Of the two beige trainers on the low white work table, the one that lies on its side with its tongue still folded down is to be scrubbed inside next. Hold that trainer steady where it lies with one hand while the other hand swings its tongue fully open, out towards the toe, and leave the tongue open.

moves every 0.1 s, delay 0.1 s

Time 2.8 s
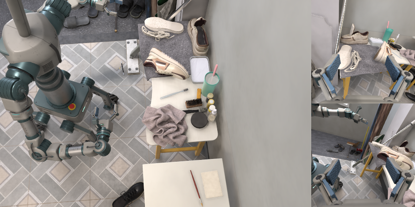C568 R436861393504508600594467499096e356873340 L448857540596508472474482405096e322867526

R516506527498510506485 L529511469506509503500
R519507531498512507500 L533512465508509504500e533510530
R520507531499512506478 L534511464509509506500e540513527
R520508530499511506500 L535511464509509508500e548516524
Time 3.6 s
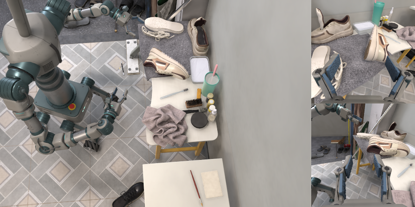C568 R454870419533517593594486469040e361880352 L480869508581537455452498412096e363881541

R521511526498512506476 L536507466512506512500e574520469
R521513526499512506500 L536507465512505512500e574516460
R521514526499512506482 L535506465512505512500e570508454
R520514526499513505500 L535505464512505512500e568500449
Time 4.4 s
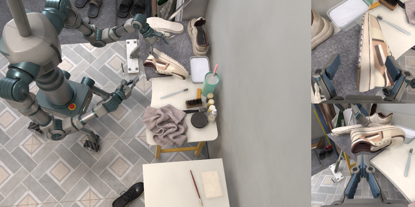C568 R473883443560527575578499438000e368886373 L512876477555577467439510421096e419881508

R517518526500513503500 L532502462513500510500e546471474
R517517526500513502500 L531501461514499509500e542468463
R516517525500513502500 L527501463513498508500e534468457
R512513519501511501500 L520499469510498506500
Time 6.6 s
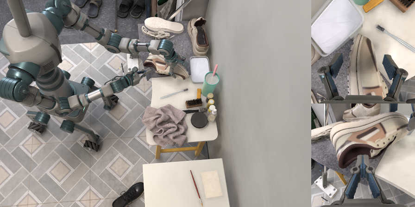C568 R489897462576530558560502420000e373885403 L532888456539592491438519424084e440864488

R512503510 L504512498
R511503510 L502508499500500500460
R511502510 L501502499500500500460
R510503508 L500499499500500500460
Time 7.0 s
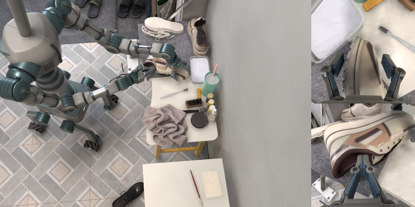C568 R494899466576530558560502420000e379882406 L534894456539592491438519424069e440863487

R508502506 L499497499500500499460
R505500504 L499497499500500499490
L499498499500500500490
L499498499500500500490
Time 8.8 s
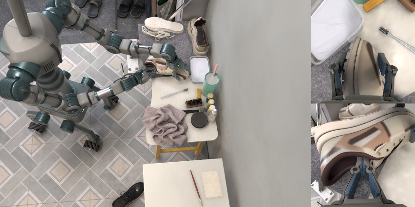C568 R498901465576530558560502420000e383880404 L535893456540591490438519424064e440863487

R497499473497499503500
R502497471495497505500
R506496470493496507500
R510496471492495509500
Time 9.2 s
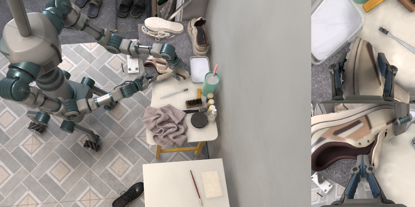C568 R499901453572538558562501422000e383881396 L535893456539591490438519424064e440863487

R513496474492494509500
R516497476491494508500
R517497479492495507500
R515497483494496505500 L498498500
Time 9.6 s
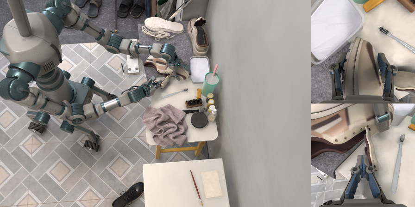C568 R506901441560556557569500428000e397872386 L535893456539591490438518424064e440863487

R511498489497497502500
R507498494499498500500
R504497497
R502497497
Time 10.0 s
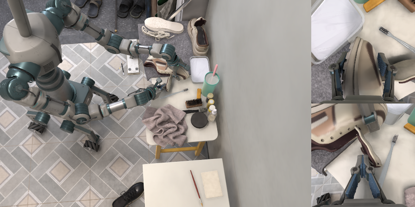C568 R510901437557558558572500430000e401868385 L535893456540591491439519423064e440864487

hold
hold
R496496499
R492494499 L497498500500502501519
R487490499
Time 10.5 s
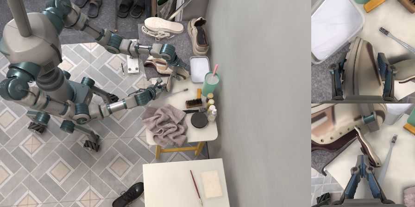C568 R509900437557558558572499430000e400868384 L535893456539591490438518423064e440864487

R484486499500500500500e491508497
R486478497
R489470496500500500510 L499496500
R490466495500500500507 L498489498
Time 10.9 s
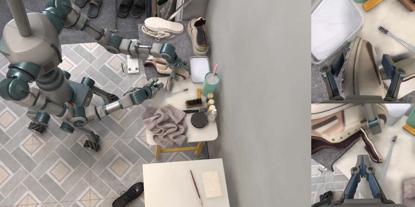C568 R504893436557559558571499430000e397871381 L535893456539592490438518424083e440863487

R491465495500499500540 L497480497
R491466495500499500539 L494470497e506493499
R492468495500500500540 L491464498500500500510e507493500
R494475496501500500540 L487462501e505495500
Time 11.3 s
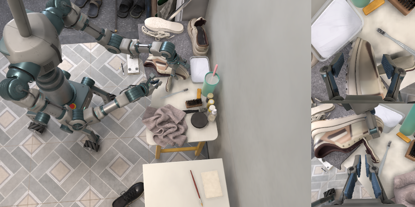C568 R500880434557559558572499430016e397870378 L534886455539591490438518424083e441862487

R496484497501500500523 L484463504500500500513e503497501
R497492499 L485470505
L489479504
L494489502
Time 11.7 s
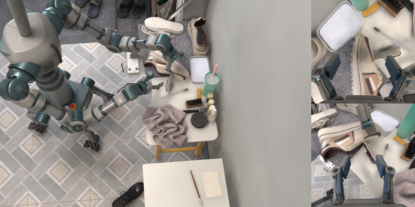C568 R499873433557558558571499430057e398869376 L527870456540591490438518424096e442862487

L498496501
hold
hold
hold
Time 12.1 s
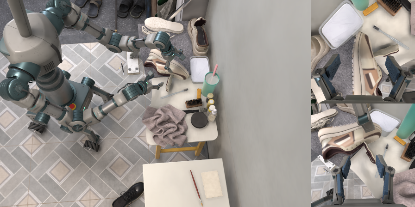C568 R499873433557558558571500430058e398869376 L527869457539591490438518424096e442861487

hold
hold
hold
hold
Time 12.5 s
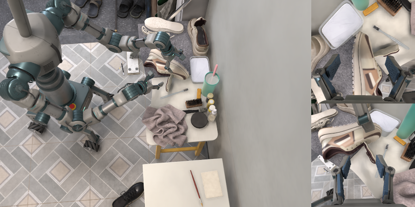C568 R499873433557558558571499430058e398869376 L527869457539591490438518424096e442861487

hold
hold
hold
hold
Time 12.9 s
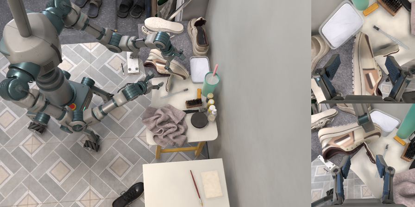C568 R499873433557558558571499430058e398869376 L527869457539591490438518424096e442861487

done
